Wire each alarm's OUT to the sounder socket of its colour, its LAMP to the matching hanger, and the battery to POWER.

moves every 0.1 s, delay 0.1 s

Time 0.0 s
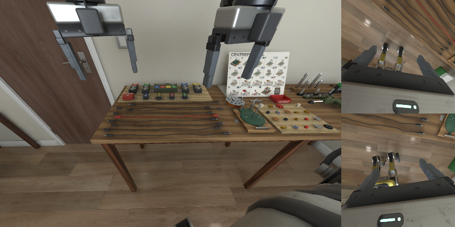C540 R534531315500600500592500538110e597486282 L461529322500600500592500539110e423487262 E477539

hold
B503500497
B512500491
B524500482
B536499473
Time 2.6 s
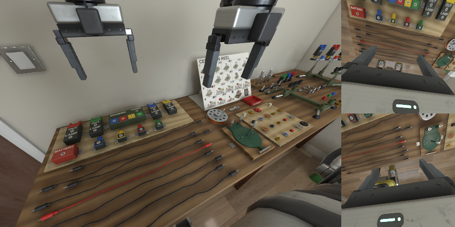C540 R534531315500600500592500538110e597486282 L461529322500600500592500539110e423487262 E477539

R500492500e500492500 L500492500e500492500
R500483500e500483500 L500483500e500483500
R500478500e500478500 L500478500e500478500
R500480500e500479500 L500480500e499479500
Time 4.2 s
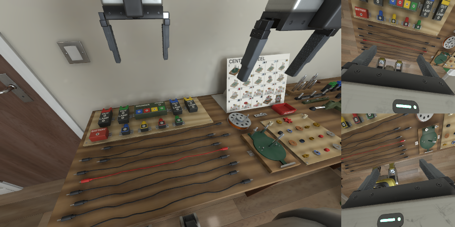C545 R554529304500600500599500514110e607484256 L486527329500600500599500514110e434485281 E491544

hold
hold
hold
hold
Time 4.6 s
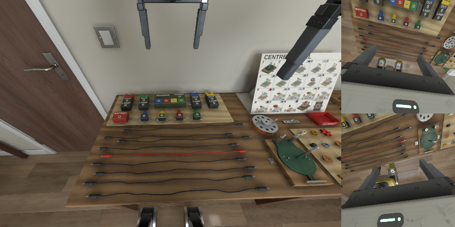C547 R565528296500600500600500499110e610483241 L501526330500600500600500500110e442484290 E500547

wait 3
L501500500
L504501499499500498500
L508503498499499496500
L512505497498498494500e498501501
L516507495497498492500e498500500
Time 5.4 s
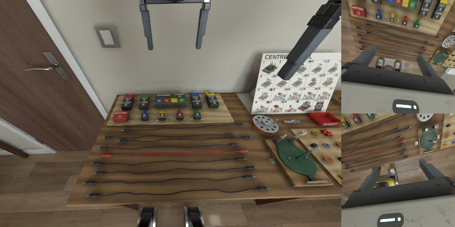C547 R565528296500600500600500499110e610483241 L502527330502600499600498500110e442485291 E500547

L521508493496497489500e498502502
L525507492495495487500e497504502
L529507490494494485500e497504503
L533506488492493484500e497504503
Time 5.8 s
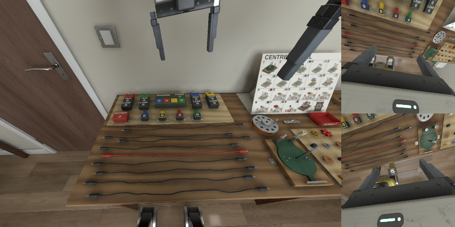C547 R565528296500600500600500499110e610483241 L511530327518598494598482506110e442486291 E500547

L535505487490491482500e497505504
L537502487488489481500e496506504
L538499487486487480500e496507505
L539496487484484479500e495507505
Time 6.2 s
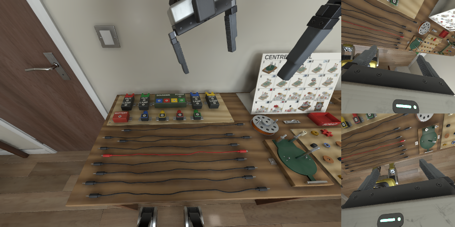C547 R565528296500600500600500499110e610483241 L524532323540591486591463519110e441488293 E500547

L538493490482482479500e494508505
L536489493479480479500e495508505
L533488498476477480500e495509505
L529488503474475481500e494510505
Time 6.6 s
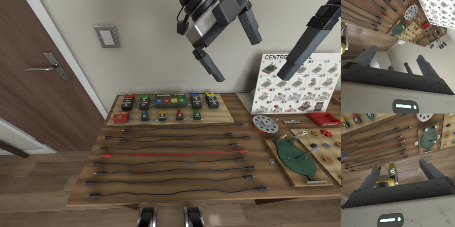C547 R565528296500600500600500499110e610483241 L542529317572566479565447555110e439491295 E500547

L525489510472473482500e494510505
L519492517470471483500e494510505
L512498523468469485500e494510505
L505505528467467487500e494510505
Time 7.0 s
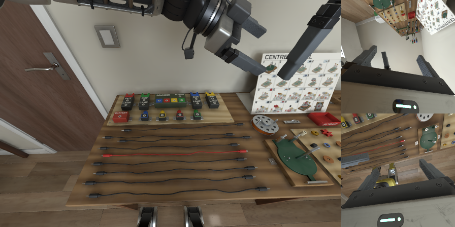C547 R565528296500600500600500499110e610483241 L553525321592538491523467592110e437495297 E500547

L498514532466466490500
L490524534465465492500
L482534533465464495500
L473544529466463498500e495511504
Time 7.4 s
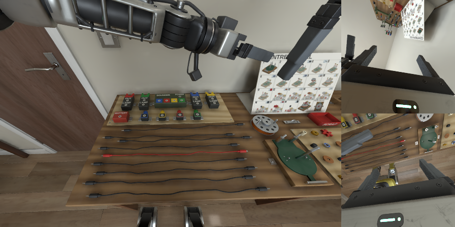C547 R565528296500600500600500499110e610483241 L553530334594526523472517595110e434500299 E500547

L465551525467462500500
L457558524467460503500
L450559523469458505500
L444559521473457507500e503509504
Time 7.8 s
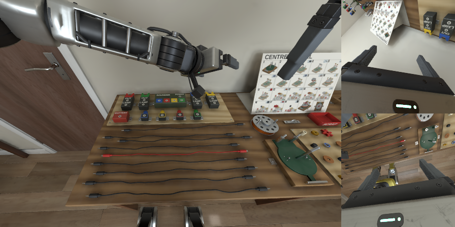C547 R565528296500600500600500499110e610483241 L538552345572545553431555547110e432504300 E500547

L437556518476455508500
L433551514479454509500
L432543506481455511500
L433536497484457512500e510505503
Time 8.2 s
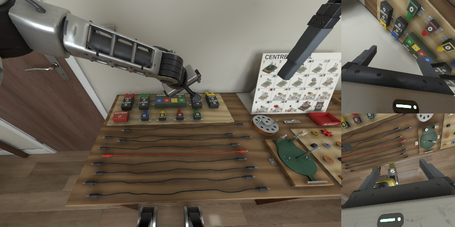C547 R565528296500600500600500499110e610483240 L513575353525573563418551474110e434508302 E500547

L437529489487459513500e510505503
L441522484489462514500e509506503
L446516479490465514500e506505502
L451510477492468514500e505506502
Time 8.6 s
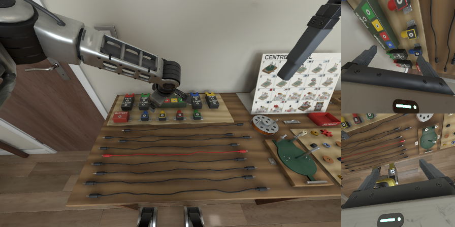C547 R565528296500600500600500499110e610483241 L485589349476585547444527422110e437511304 E500547

L456505477493472514500e503507502
L462502478494475514500e501508502
L466500479495478513500e499508502
L471499481496482511500e498508502
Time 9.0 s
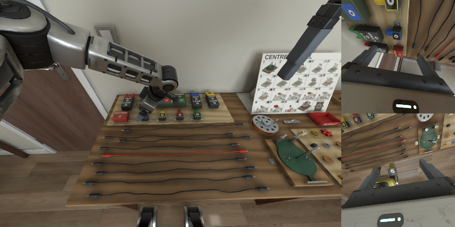C547 R565528296500600500600500499110e610483241 L466592339444581520478509403110e438514304 E500547

L475498483496485510500e496507501
L480497486496488508500
L485497489497490507500
L490498492498493505500
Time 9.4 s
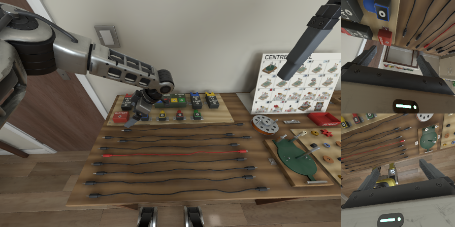C547 R565528296500600500600500499110e610483241 L455591331431572501501502400110e436517305 E500547

L495499495499496503500
L497499498
hold
hold
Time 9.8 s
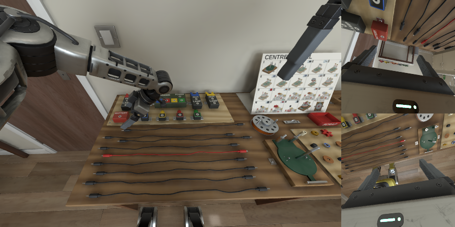C547 R565528296500600500600500499110e610483241 L452591329427568494508500400110e436517305 E500547

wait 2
R500500500500501501500
R499500500500502502500
R498501500500503505500
R497501501500505507500e504504495
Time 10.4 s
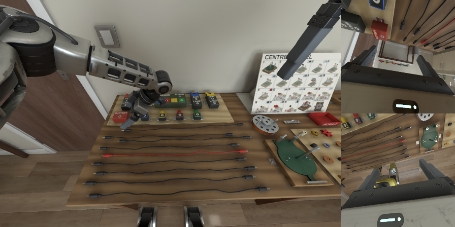C547 R565528296498600500600502497110e611483240 L452591329427568495508500400110e436517305 E500547

R497501502500508509500
R495500502500509511500e506505492
R494500503500511514500e507507490
R493500503499513517500e508510489
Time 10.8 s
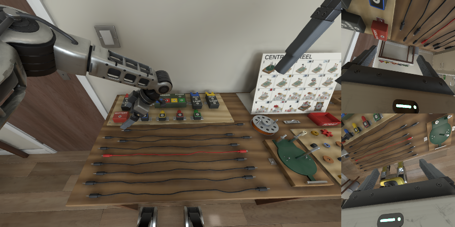C547 R563528296483599501598517486110e613486238 L452591329427568495508500400110e436517305 E500547

R493498505499514519500e510513489
R492496507499516521500e511514489
R492494509498517523500e511516489
R492491511496518526500e511518490
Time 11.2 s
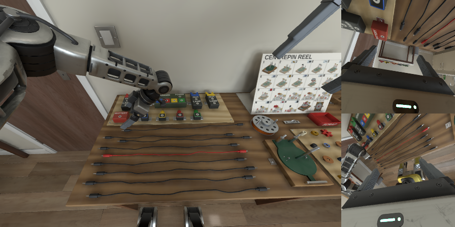C547 R560527299456590507583543465110e617491233 L452591329427568495508500400110e436517305 E500547

R493488514495520528500e511521490
R494486517494521530500e512523491
R496483519493521531500e512525493
R500481522491521533500e511526494
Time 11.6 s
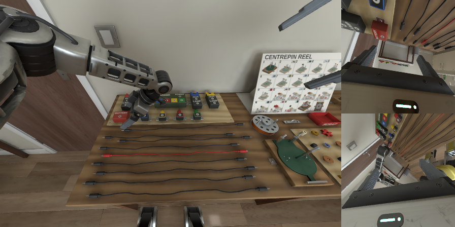C547 R557522305426565518545567441110e622499229 L452591329427568495508500400110e436517305 E500547

R503481525488521535500e510528496
R507481529486521537500e509528499
R511483532483520538500e509531502
R515487534481519539500e508533504
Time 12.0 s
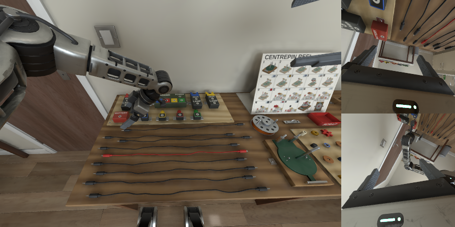C547 R558515315411531534494566425110e626511228 L452591329427568495508500400110e436517305 E500547

R517492536478517539500e506531508
R517499539476516539500e504528512
R516507542473514539500e503528515
R513516543471512538500
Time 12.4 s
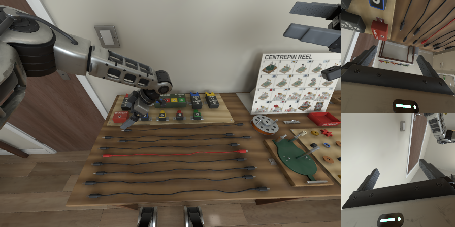C547 R566511332418490556443514419110e629524231 L452591329427568495508500400110e436517305 E500547

R508526543468510536500e500526522
R501536543466509534500e498524525
R493543541464507532500e496518527
R485551537463506529500e494515529
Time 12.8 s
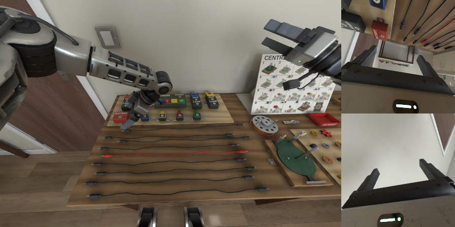C547 R568524351436482574444446438110e628536240 L452591329427568495508500400110e436517305 E500547

R477557531461505526500e492511531
R470563523460504522500
R466566516460504518500
R464570508459505513500e488499532
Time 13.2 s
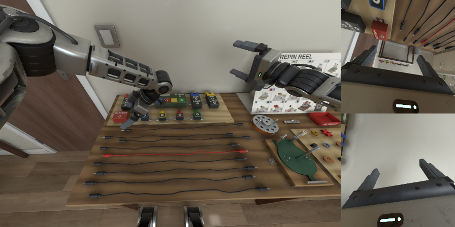C547 R560545362443501582467408478110e625540253 L452590329427568495508500400110e436517305 E500547

R465574500459506506500e485498534
R471574495461507497500e482495536
R483566493466508489500e481492534
R494556491472509483500e480489532
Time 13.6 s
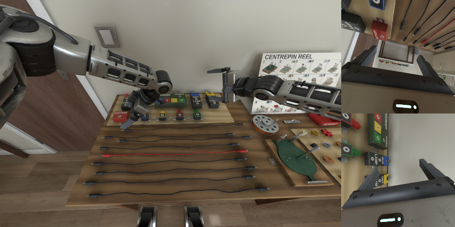C547 R544579363451549572476413543110e619539268 L452590329427568495508500400110e436517305 E500547

R503547489477509480500e480491528
R510540488480510478500e480489526
R515532486482510478500e478488525
R520524484483510477500e479485523
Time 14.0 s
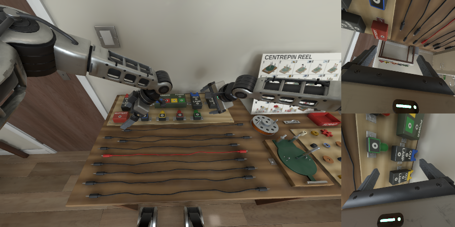C547 R545597359475578557465437569110e610535281 L452591329427568495508500400110e436517305 E500547

R523516483485511477500e478484520
R526510483488511476500e480485517
R528503484490511477500e479483516
R530497484491512477500e481483513
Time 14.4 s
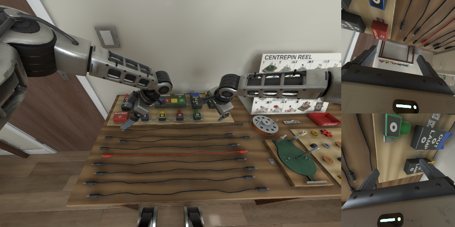C547 R556605351516591538461471587110e602529289 L452591329427568495508500400110e436517305 E500547

R530491484493512478500e480482512
R529488483494512479500e481482510
R529485484496512480500e483484508
R527484485497512482500e485485506
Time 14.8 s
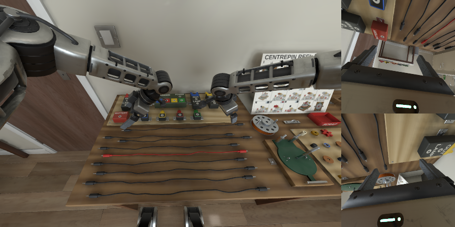C547 R569601344549584523472491595110e594522294 L452591329427568495508500400110e436517305 E500547

R524484486498511484500e487485504
R520484488498509486500e489488503
R516486490499508489500e491490502
R513488492500507491500e492492502
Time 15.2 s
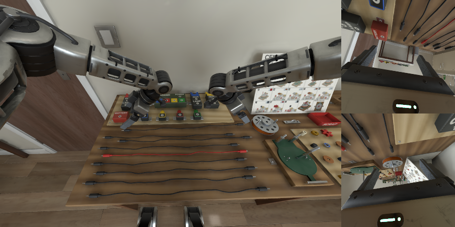C547 R579594339570571511485499599110e588515296 L452590329427568495508500400110e436517305 E500547

R510490494500505493500e495494501
R506494496499503495500e496496501
R503497498
hold
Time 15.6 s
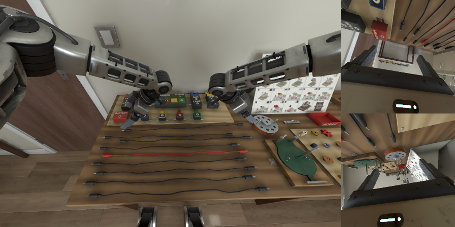C547 R582591336576564506492500600110e586513296 L452591329427568495508500400110e436517305 E500547

hold
hold
R500510500501500500460e502511502 L501510500500500500460
R500520500501500500460e504520503 L501520500500500501460
R500531500500500500460e502529505 L500530500499500501460
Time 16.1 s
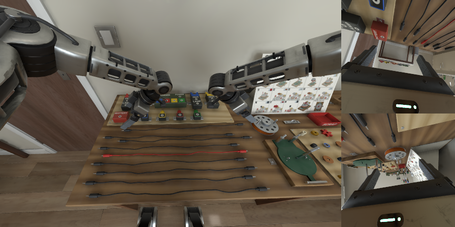C547 R582592336576564507492500600092e586514297 L452592329427569495508500400110e436518305 E500547

R499535500500500500460e500531505 L500534500
R499531499500500500460e500525503 L500530500500500500460
R500521500500499500487 L500521500500500500460
R500510500 L500510500500500500460
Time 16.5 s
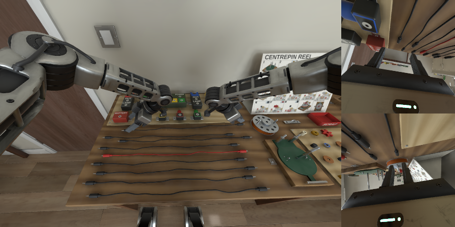C547 R582605336577564506492500600021e586526299 L452605329427568494508499400068e439527306 E500547

L500503500500500500480
L500500500
hold
R501501500500501500500 L499501500
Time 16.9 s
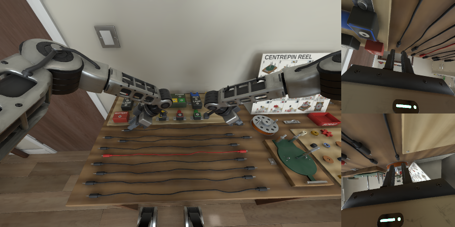C547 R582608336577564507491500600018e586528299 L452608329426567494508499400018e440529307 E500547

R505506501500502501500 L495506500501501499500
R508512502500504501500e504513499 L490512500501502499500
R510515502e507518497 L489515500e496503500
R510514501 L490514499e494508500
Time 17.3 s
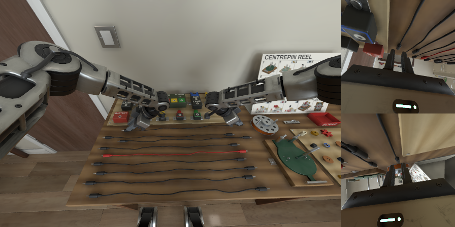C547 R584610337576565505494500600018e587530299 L450610329427568495507500400018e438530307 E500547

R509511501 L492511499
R506508501 L494508499
R503505500 L497504500
L499502500
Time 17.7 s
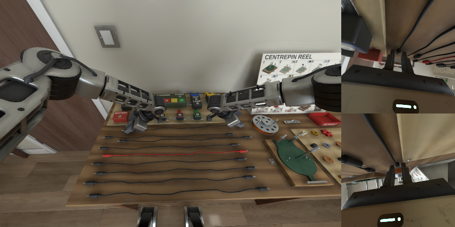C547 R588615337576565504495500600018e588535298 L447615329427568496506500400018e436532306 E500547

R500500500
hold
R500500500500500500482 L500500500500500500482
hold
hold
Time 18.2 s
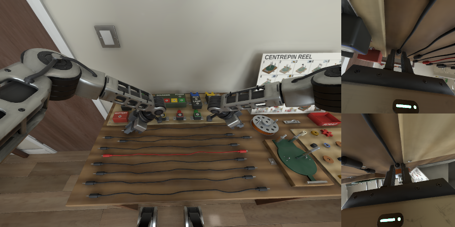C547 R588615337576565504495500600011e588535298 L446616329427568496506500400011e436533306 E500547

hold
R499498500 L501499500
R497491500501501501500 L502495500501499498500
R494483500502502504500 L503490500502498495500
R487477500504505512500 L504484501505496489500
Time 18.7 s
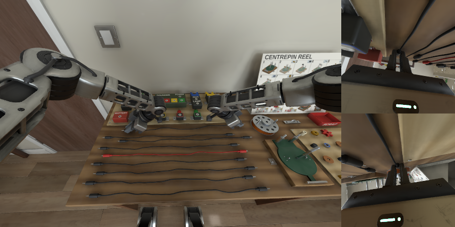C547 R587614337576565504495499600010e589534298 L447615329428569496507501400010e436532306 E500547

R480473500506507518500 L504480501508493483500
R472474499508509522500 L502479502510491479500
R464479499508510523500 L500480503510491478500
R458484500508510524500e510491492 L498481504511491477500e453482479
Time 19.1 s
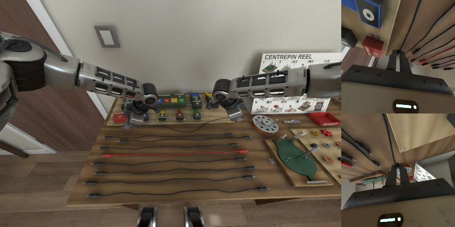C547 R579604337559581504506491599010e596527293 L448607329445584498517508402010e423524303 E500547

R454487501509510524500 L497483505511491477500
R452490501509510524500 L495485507510491477500
R450493502508510524500 L494487509510491477500
R448495503508510525500 L492489512511490477500
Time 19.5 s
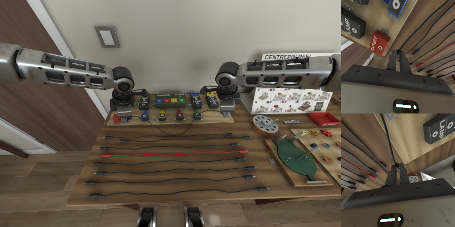C547 R563598337533594508523484596010e600525291 L447600331472596506531515406010e403519294 E500547

R447495503509510525500e502504499 L491491514511490477500
R449496504509510524500 L491493517511491477500
R450497506509510524500 L491493520511491477500
R453498507509510524500 L492495523511491477500
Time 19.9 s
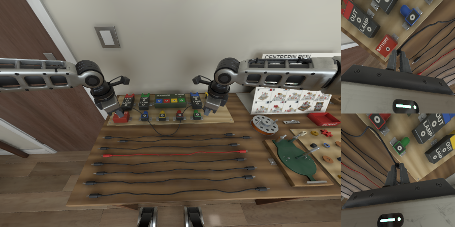C547 R538596339496598520545484588010e600528290 L444596338508597521552514416010e387522280 E500547

R457498508509510524500 L492496526511491477500
R463499509509510524500 L493498529511491477500
R469500510508509524500 L493498533510491478500
R477500509507507519500 L495499534508493483500e501510501
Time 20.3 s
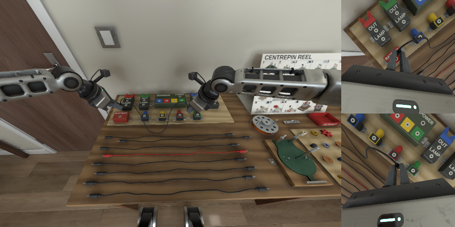C547 R521595342470590533560491579010e601535290 L441594347532587536565508424010e380529271 E500547

R485500508505505513500e501510498 L496499533506495488500e505507509
R492500507 L498500527504497494500
R497500506501501502500 L499500519
R499500503 L500500510
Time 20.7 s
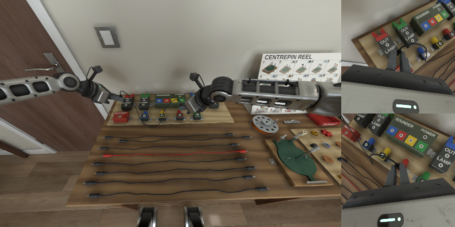C547 R512594346453577544569500572010e601540289 L438594362547573549572500431010e381533273 E500547

R500500501
hold
hold
hold
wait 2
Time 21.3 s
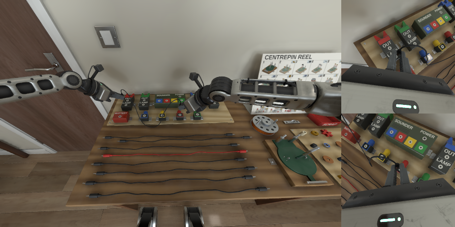C547 R512595347453576545569500572010e601540289 L438594364547573550573500431010e382533275 E500547

R500504500 L500504500
R501509500500499500500 L499510501500501499500
R501514500 L499514501
R500515500 L500515500
R500513500 L500513499
